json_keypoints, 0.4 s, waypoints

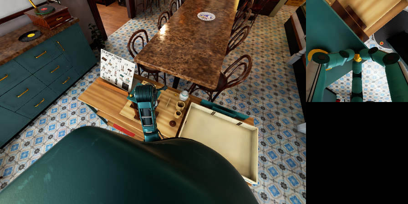R 341 270 355, 7 5 -100, -87 -48 -8, 11, tips 0 -14 151, 12 7 150, -12 7 151. Base. Head 38 59. Camera 83 42 934, 41 32 -85, 62 -79 0
{"arm": {"points": [332.3, 264.4, 474.5, 354.4, 277.3, 356.2, 327.2, 262.4, 353.6], "thumb": [0.0, -13.9, 150.6], "index": [12.1, 7.0, 150.4], "middle": [-11.9, 6.9, 150.9]}, "base": [0.0, 0.0, 0.000], "head": [0.665, 1.024]}

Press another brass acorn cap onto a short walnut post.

{"arm": {"points": [332.9, 265.0, 480.9, 359.5, 280.2, 363.0, 323.0, 260.3, 359.6], "thumb": [0.0, 11.8, 134.0], "index": [-18.5, -12.8, 125.0], "middle": [20.0, -13.1, 123.0]}, "base": [-0.5, 0.0, -0.001]}
